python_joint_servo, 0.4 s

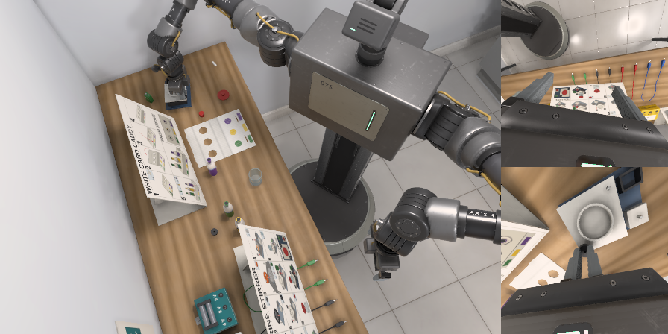R joints 82 108 -118 106 -55 -7 -33, 166 -650 76, 0 0 -100, -88 -47 0, 12. L joints 132 37 -124 134 -63 19 125, 399 260 326, 0 0 -100, 83 55 0, 110. Torso joints 854. Base. Camera 719 159 1338, -31 -28 -91, -57 82 -6
right.servo_j([1.428, 1.889, -2.059, 1.853, -0.952, -0.123, -0.580])
right.gripper.move(0.012)
left.servo_j([2.301, 0.650, -2.158, 2.345, -1.107, 0.333, 2.186])
left.gripper.move(0.110)
torso.move(0.854)
base.move(0.000, 0.000, 0.000)

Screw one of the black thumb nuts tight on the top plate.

right.servo_j([1.536, 1.899, -2.126, 1.839, -0.996, -0.134, 0.346])
left.servo_j([2.300, 0.647, -2.158, 2.340, -1.107, 0.335, 2.185])
